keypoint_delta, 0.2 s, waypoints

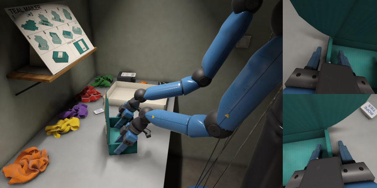R -131 697 919, -60 80 0, -12 -9 99, 50. L -108 685 712, -61 79 -7, -11 0 99, 50. Base. Camera 1548, 0 48 87, 100 -1 0

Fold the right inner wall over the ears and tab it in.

R498447509508498481507511482 L499451499509508499511508499 B501500500
